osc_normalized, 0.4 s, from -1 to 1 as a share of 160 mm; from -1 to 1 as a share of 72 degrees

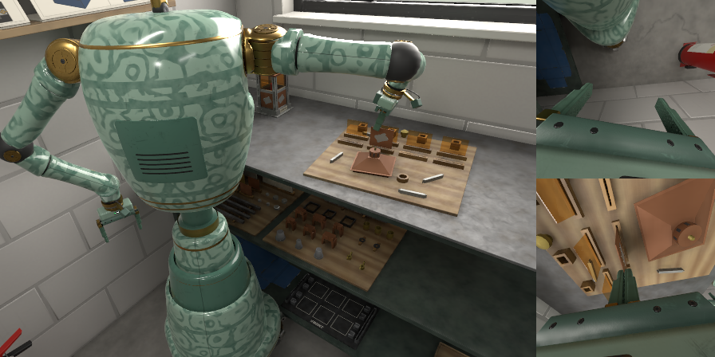R 256 -597 962, 14 23 -96, -86 51 0, 1. L 131 324 646, 1 1 -100, -56 83 0, 110. Base. Camera -871 -263 1497, 84 4 -54, 1 -100 -6

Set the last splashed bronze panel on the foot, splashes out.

[0.165, 0.346, 0.191, -0.005, 0.008, 0.133, 1.00, 0.000, 0.000, 0.000, 0.000, 0.000, 0.000, -1.00, 0.000, 0.000, 0.000]
